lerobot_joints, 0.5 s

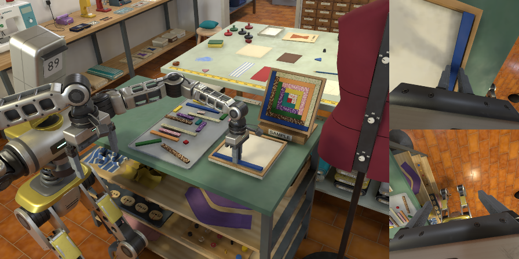R joints 150 17 -120 79 -34 98 -131, 394 -86 369, 0 0 -100, 0 -100 0, 110. L joints 100 59 -113 63 109 -77 1, 511 448 40, 4 -13 -99, -1 -99 13, 18. Torso joints 322. Base. Camera 1042 -502 927, -50 66 -56, 82 56 -8
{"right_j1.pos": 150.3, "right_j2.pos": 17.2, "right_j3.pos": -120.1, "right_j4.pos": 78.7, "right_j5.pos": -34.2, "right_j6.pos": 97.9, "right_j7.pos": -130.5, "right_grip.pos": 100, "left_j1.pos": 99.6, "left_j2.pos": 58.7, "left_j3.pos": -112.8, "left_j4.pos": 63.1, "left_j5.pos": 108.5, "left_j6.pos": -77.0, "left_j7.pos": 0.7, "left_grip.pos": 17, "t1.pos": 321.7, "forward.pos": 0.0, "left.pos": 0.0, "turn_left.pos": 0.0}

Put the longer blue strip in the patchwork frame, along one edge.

{"right_j1.pos": 150.3, "right_j2.pos": 17.1, "right_j3.pos": -120.1, "right_j4.pos": 78.7, "right_j5.pos": -34.2, "right_j6.pos": 97.9, "right_j7.pos": -130.5, "right_grip.pos": 100, "left_j1.pos": 98.5, "left_j2.pos": 56.6, "left_j3.pos": -112.8, "left_j4.pos": 59.9, "left_j5.pos": 109.3, "left_j6.pos": -78.7, "left_j7.pos": -0.2, "left_grip.pos": 0, "t1.pos": 321.6, "forward.pos": 0.0, "left.pos": 0.0, "turn_left.pos": 0.0}
